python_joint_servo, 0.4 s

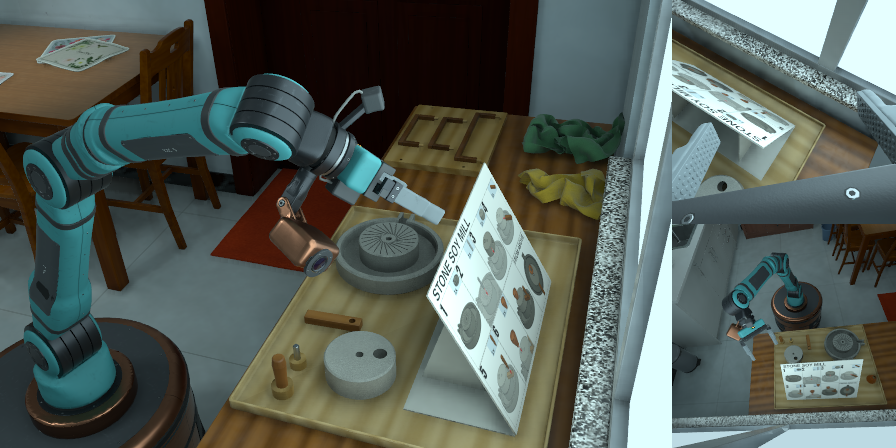R joints 12 22 50 36 72 118, 956 -64 1244, 63 44 -64, 69 -70 21, 110. Camera 1247 -832 1759, -39 73 -56, 90 43 -7
arm.servo_j([0.210, 0.377, 0.873, 0.625, 1.264, 2.060])
arm.gripper.move(0.110)

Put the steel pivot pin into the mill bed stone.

arm.servo_j([0.124, 0.210, 1.167, 0.281, 1.146, 2.000])
arm.gripper.move(0.101)
